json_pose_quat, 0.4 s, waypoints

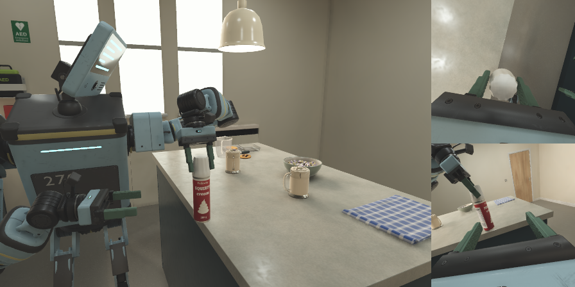R 415 160 148, 21 98 0, 98 -21 -1, 95. L 360 365 205, 37 1 -93, 3 -100 0, 56. Camera 1085 115 436, -91 37 -20, 38 92 -1
{"right": {"position": [0.415, 0.160, 0.148], "rotation": [0.448, -0.551, -0.442, -0.549], "gripper": 0.095}, "left": {"position": [0.360, 0.365, 0.205], "rotation": [0.003, -0.982, -0.014, -0.190], "gripper": 0.056}}

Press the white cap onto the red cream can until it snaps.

{"right": {"position": [0.416, 0.159, 0.148], "rotation": [0.448, -0.550, -0.442, -0.549]}, "left": {"position": [0.269, 0.466, 0.205], "rotation": [0.008, -0.982, -0.042, -0.183], "gripper": 0.047}}
